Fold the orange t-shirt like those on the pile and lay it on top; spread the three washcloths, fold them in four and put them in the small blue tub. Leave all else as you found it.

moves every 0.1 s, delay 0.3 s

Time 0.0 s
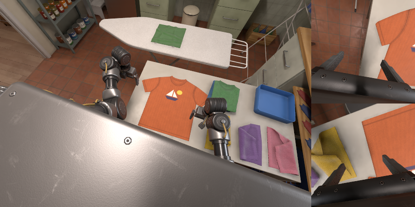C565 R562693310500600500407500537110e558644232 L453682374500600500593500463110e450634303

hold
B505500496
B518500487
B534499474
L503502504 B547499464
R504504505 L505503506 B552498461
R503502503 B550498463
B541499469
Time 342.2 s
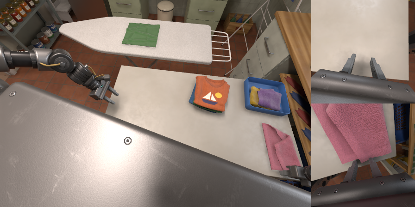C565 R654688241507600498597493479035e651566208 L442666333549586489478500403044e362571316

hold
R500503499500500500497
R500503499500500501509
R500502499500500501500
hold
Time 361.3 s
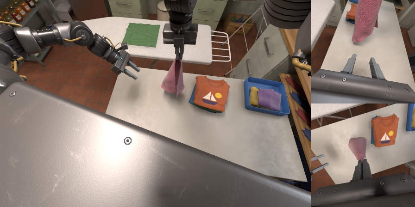C565 R520607350513599497597487479003e546523303 L473645359569571484478500402041e379575332

hold
hold
hold
hold
hold
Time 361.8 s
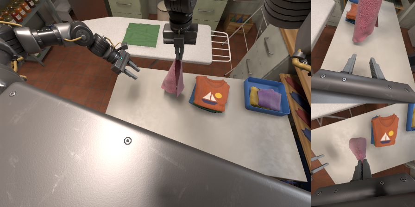C565 R520607350513599497597487479003e546523303 L473645359569571484478500402041e379575332

R500500499500504500500
R500500499500508500500e498498499
R501500500500510501500e499494498
R500499500500510501500
R500499499501514501500e502494498
R500500500501518502500
R501500500501519502500
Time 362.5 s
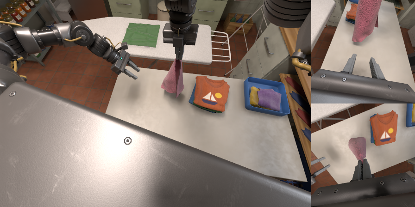C565 R520607350512599496595487470003e546522303 L473645359569571484478500402041e379575332

R501500500501519502500e507502502
R501500500501520502500e507497500
R500500500500520502500
R501499499500520502500
R501499500501520502500
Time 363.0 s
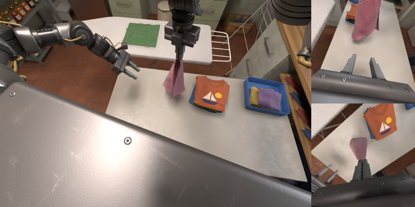C565 R520607350508600495582490443003e548522303 L473645359569571484478500402041e379575332

R501500500501520502500e511498500
R501500500501520502500
R501499500501519502500
R501500499500520502500
R501500500500520502500e512501500
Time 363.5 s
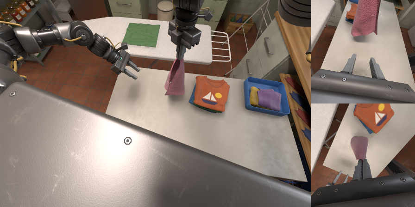C565 R521607350502600494557494418003e552522303 L473645359569571484478500402041e379575332

R501500500501520502500e511496499
R501500500501519502500
R501499500501519502500
R501499500501520502500
R500500500501520502500
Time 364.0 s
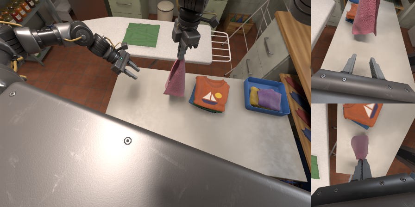C565 R521607350497600495525496403003e558522303 L473645359569571484478500402041e379575332

R501500500500520502500
R501500499500519502500e510499499
R501500499500515501500
R500499499501511501500
R500500500501509501500e505498499
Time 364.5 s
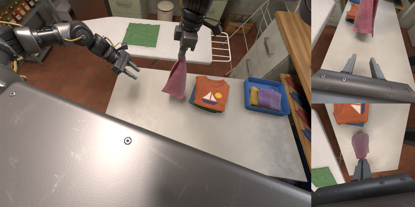C565 R521607350492600499490498400003e565525304 L473645359569571484478500402041e379575332

R501500500500509501500
R501500500500509501500
R500500500500509501500
hold
hold
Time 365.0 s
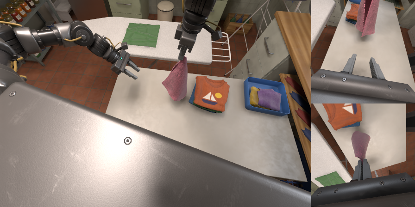C565 R522607350490600501469498405003e568523303 L473645359569571484478500402041e379575332

R500499499
hold
hold
hold
hold
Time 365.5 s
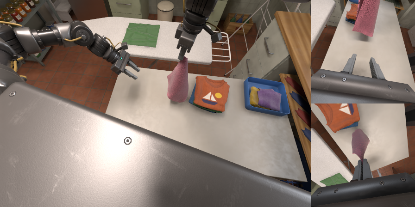C565 R522607350490599502462498407003e569524303 L473645359569571484478500402041e379575332

hold
hold
hold
hold
R500500500501497500500
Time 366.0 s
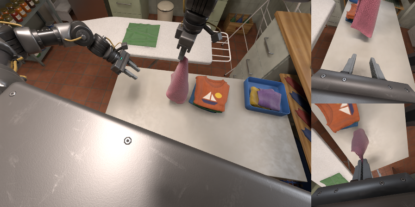C565 R522607350490599502462498407003e569524303 L473645359569571484478500402041e379575332

R500500500501494500500
R501500500501492500500
R500500500501491500500
R500500499501488500500
R500499499502484499500
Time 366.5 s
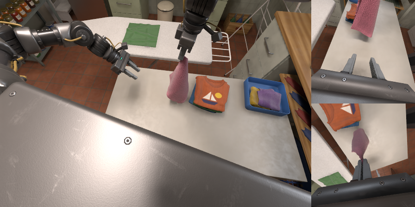C565 R522607350490599502467499405003e569524303 L473645359569571484478500402041e379575332

R501499500502481499500
R500499500502481500500
R500500500502482500500 L501499500500502500500
R501500499502482500500 L501499500499505499500
R500500500502481500500 L503500500499506499500
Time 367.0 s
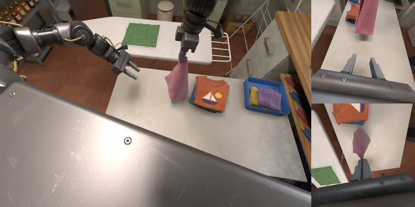C565 R522607350490599502493501400003e568522303 L473645359569571484478500402041e379575332

R500500500502481500500 L505500500500506499500
R500500500502481499500 L506500501500506500500
R500499500502481499500 L506500501500506500500
R500499500502481500500 L508500501500506499500
R501500500502482500500 L509501501500506499500
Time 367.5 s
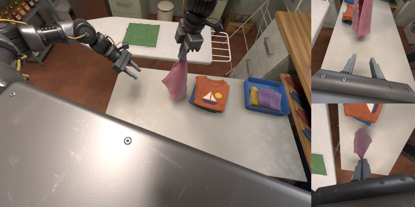C565 R522607350490599502529505405003e568520302 L474645359568570477469500405041e382575335

R501500499502482500500 L511501502500506500500
R500500499502482500500 L511501502500506500500
R500499500502486500500 L512500502500506499500
R500499500502490499500e497494498 L512501502500506499500
R500500500501492500500 L513501503500506500500
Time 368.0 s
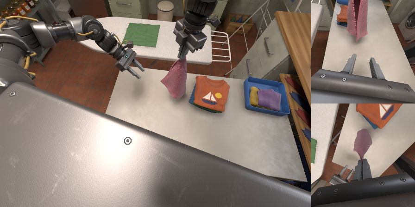C565 R522607350489599502556508418003e567518301 L479645360566569471459500409041e388576338

R500500499501493500500 L514501503500506500500
R500500500501493500500 L515501502499506500500
R501500500501493500500 L515501502500506500500
L509500501
L503500500500501500500
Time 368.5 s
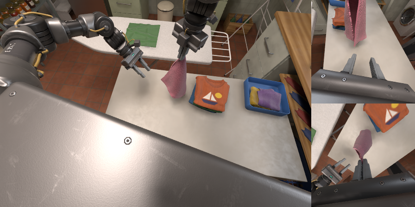C565 R522607350489599503569509429003e566516301 L485646361563568463450500414041e398576344

hold
hold
L500500500
hold
hold
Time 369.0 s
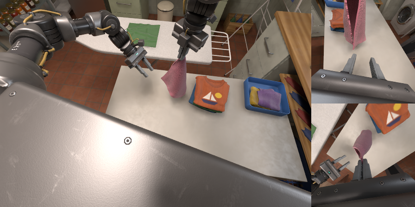C565 R522607350489599503573510432003e566516301 L488646361562568460446500416041e404576346

hold
hold
hold
hold
hold
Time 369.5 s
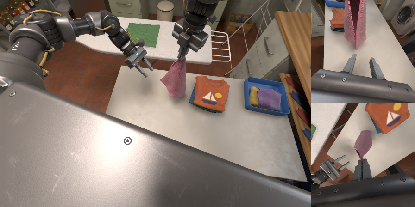C565 R522607350489599503573510432003e566516301 L488646361562568460446500416041e404576346

hold
hold
hold
L513506500500500500497
L525511501
L530515499
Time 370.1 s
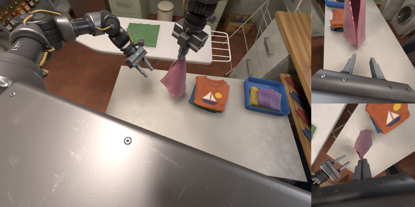C565 R522607350489599503573510432003e566516301 L488646361562568460446500416041e404576346

L526515498500500500493
L521516494
R499499499 L518516492501500500497
L514514491
L510511493
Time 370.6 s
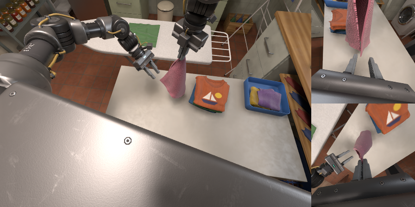C565 R522607350489599503573510432003e566516300 L498652361561568460446499416034e413580348

L505506496
hold
hold
L500500500500500500492
hold
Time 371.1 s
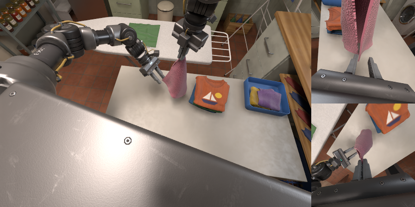C565 R522607350489599503573510432003e566516301 L505658358561568460446500416031e418584347

hold
hold
L500499500500500500492
hold
L499500500500500500486
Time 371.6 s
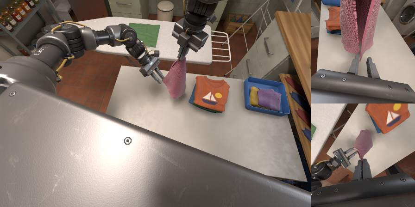C565 R522607350489599503573510432003e566516301 L505658358561568460446500416023e419585347

hold
L500500499
hold
hold
L500500500
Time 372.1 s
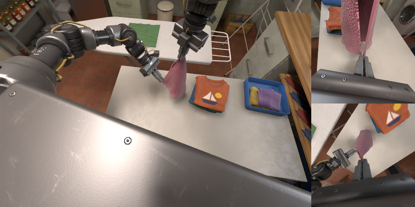C565 R522607350489599503573510432003e566516301 L505658358561568460446500416003e418585347

hold
hold
hold
hold
L500499499
hold
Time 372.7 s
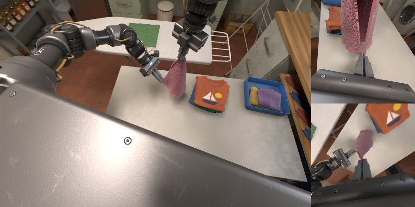C565 R522607350489599503573510432003e566516301 L505658358561568460446500416003e418585347

hold
hold
hold
hold
hold
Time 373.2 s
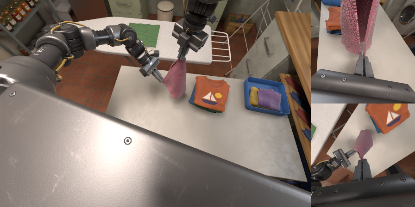C565 R522607350489599503573510432003e566516301 L505658358561568460446500416003e418585347

hold
R503502502500501504500 L488494504501497503500
R506505504500502508500 L476488508503495506500
R508507505501503511500 L470485511504494508500
R507508504501503511500 L473484510504494508500e476480499
R507508504501503512500 L475482510504494508500
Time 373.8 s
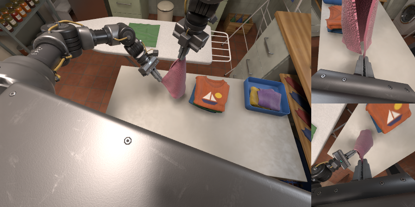C565 R523607351486599503572512431003e568517301 L502657359561570463448499415003e417584347

R506508504501503512500 L477482508504494508500
R506509504501504511500 L479482508504494508500
R505509505501504511500 L482481507504494508500
R505509505501503511500 L484479506504494509500
R505509505501503511500 L486478506503494510500
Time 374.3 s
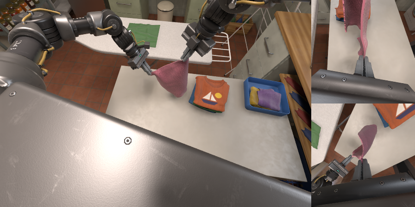C565 R526612353467594505564527428003e583525300 L488648364553581475458500409003e404575346

R505510504501504511500 L488477506503494510500
R504511505501504512500 L489476505503494510500
R504511505502504512500 L490475504503494510500
R504512505502503511500 L491474504503494511500e507472506
R503512504501503511500e515522494 L493473503503495511500e511467508
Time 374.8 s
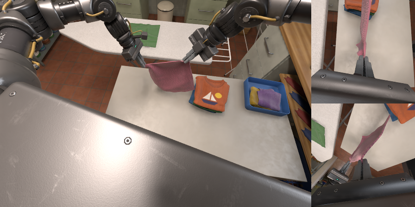C565 R528617355450586509553539425003e596535298 L481637367541590486468500405003e400566347

R503511504501503510500 L495473503502495510500
R503507503501503507500 L497483502501496506500e507478504
L498494501e502490502
hold
hold
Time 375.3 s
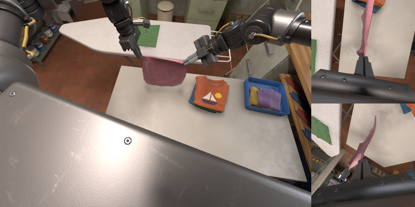C565 R530623358435575514540550423003e604547295 L477624369526596494477500403003e403552349

hold
hold
hold
hold
hold
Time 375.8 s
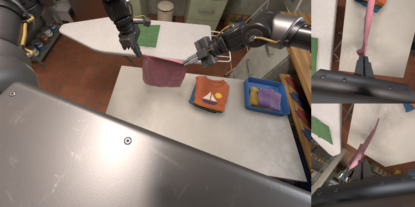C565 R530623358434574515539551423003e606549294 L477623369526596494478500402003e404550350

hold
hold
hold
hold
hold
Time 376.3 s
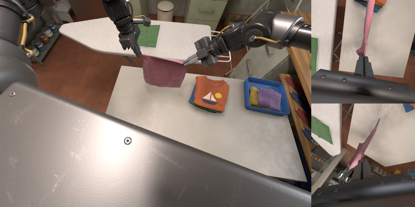C565 R530623358434574515539551423003e606549294 L477623369526596494478500402003e404550350

hold
hold
hold
hold
hold
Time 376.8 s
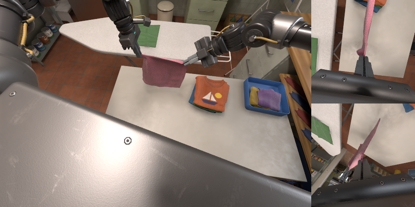C565 R530623358434574515539551423003e606549294 L477623369526597494478500402003e404550350

hold
hold
R501508498502497498500 L499510498e499500500
R502517497504494497500 L499519497500500501500e501501501
R502524495506493497500 L498525496e500506502
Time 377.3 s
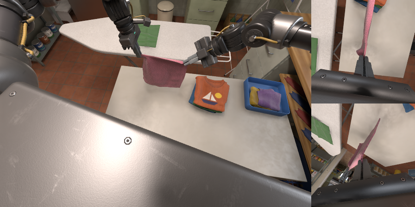C565 R530623358434574515539551423003e605549294 L477623369526597494478500402003e404550350

R501526493506493497500 L498526495501500501500
R500527490507492497500 L497528491502500501500
R499529486507492496500 L496530486503500500500
R497532481507492496500 L495532482504500500500
R496533477507491496500 L494533478504500500500
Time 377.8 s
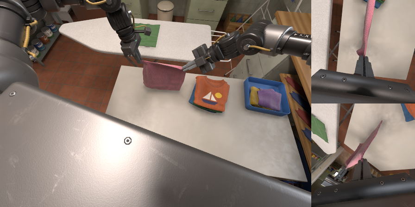C565 R530633356435575514548555432003e605553295 L476633367524597495478500402003e404552350

R496534474507491496500 L494534475504500500500
R496534474507491496500 L494534474504500500500
R495534472506492496500e499514498 L493535472504500500500
R495534470506492496500 L493535470504500499500
R495534469506492496500 L493534469505500499500
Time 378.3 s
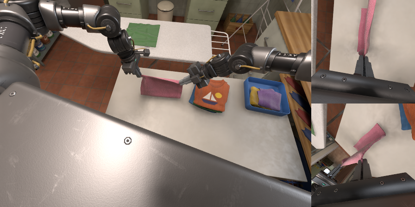C565 R527649346437577514561559447003e605561294 L474649357524597501478507403003e401562348

R494535466506492496500 L492535466505500500500
R494532467506492497500 L493532467504500500500
R495530469505492497500e502526492 L493530468504500500500
R495529470504493497500e502525491 L493529470504499500500
R495527471504494497500e502527489 L493528471505499500500
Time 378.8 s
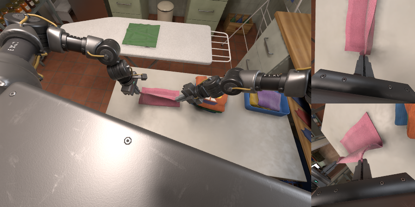C565 R524667330440579514571560463003e605571292 L471667342524597509478514404003e398575344

R494524473504495497500e501526488 L493526472505500500500
R495523474504495497500e500523490 L493524473504500500500
R495519476503494497500e498516494 L494520475504500501500
R496515480503495498500 L495517479504500501500
R497510484502497498500 L496512483503500500500
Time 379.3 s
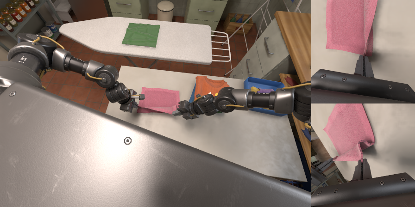C565 R521681316442580513577559476003e606584287 L467681328524596516478521405003e395588338

R498507487e501509494 L496508487
R499502493e502506495 L497503492
hold
L500500500
hold
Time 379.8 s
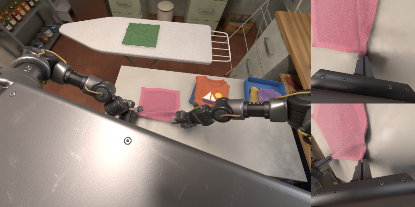C565 R519687307444582513580558482003e606591284 L465687319523595520478525406003e393596332

hold
R501500496 L500500499
R501500492 L500500498
R502500491 L499500497
R502500493500500500510 L499500497500500501510
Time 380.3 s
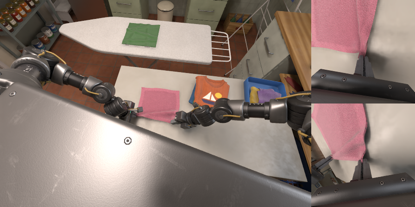C565 R519687307444582513580558482003e606592283 L465687318523595520478525406003e392596331

R503500495500500500508 L498500497500500501508
R503499497500500500519 L498500497500500500519
R503497498 L498499496
R503496498500499500511 L498499494500500500513
R508495496 L496498491
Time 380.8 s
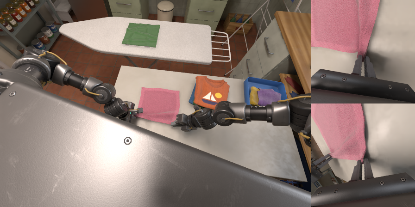C565 R520687303444582513580558482013e608592281 L465687317523595520478525406013e393597331

R513494494 L493497488
R516492492 L492495488
R515489493499501499505 L493493489500500500505
R511485498497505497500 L496488496499499500500
R506482504494510495504 L499483504497498500503
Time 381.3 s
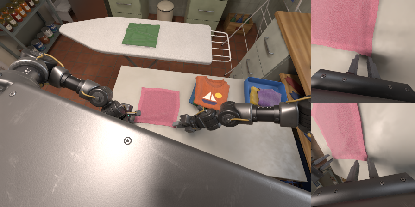C565 R524684301444582512580558483024e611590280 L462686313523595520478525406024e390597329

R504480508491512494500 L502478512496498500500
R504479512491513494503e490475519 L503475516496499501504
R504482513491513494500 L503478517496499501500
R503487512491513494500 L502483516496498501500
R502493512492514495500 L503491514496498501500
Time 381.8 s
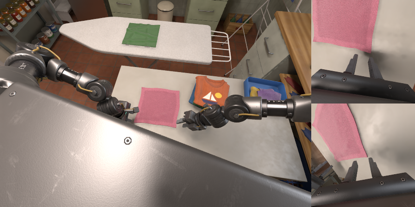C565 R529676302451586512580550466036e615583281 L462678314523596517480522404036e390592333

R502498512493516495500 L503496513497499501500e507488509
R502500512494517496500 L504500512497500501500
R501500512494517497503 L505500513497499501503
R500500512494517497500 L505500512
R500501512494517496500 L504500511498499500500
